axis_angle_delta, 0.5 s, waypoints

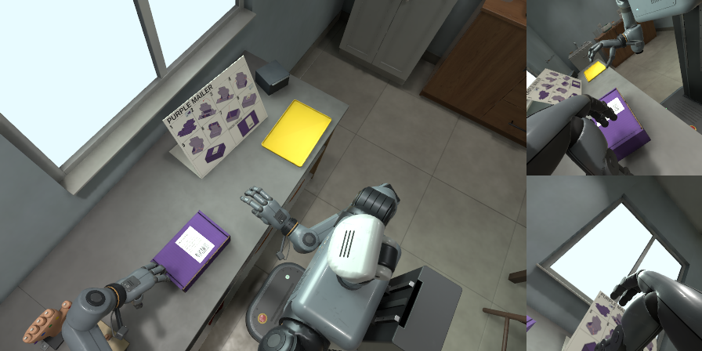R 391 -103 181, 86 -9 -51, 50 -4 86, 67, tips 16 5 124, 27 88 125, 6 89 124, -16 89 121. L 475 287 190, -8 0 -100, 9 100 0, 83, tips 17 3 124, 28 -96 125, 6 -97 125, -17 -97 121. Camera 189 248 1232, 19 -40 -90, -83 -55 6

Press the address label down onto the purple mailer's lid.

done
